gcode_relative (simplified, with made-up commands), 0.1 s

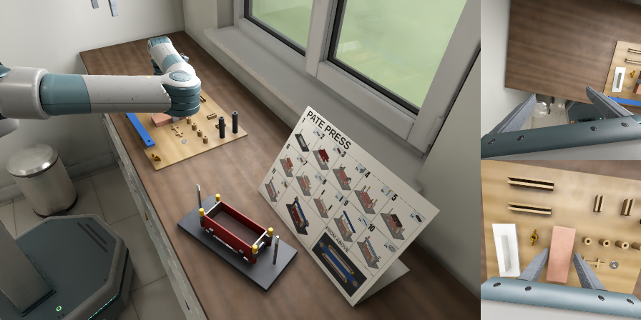R 582 -211 36, 0 0 -100, -33 -95 0, 66. L 676 258 292, 0 0 -100, 0 -100 0, 128. Base. Camera -72 -1119 795, 56 48 -68, 65 -76 0

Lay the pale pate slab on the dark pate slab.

T1 G91 G1 X-0.4 Y0.0 Z-0.1 A0.0 B0.1 C0.3 S65.2
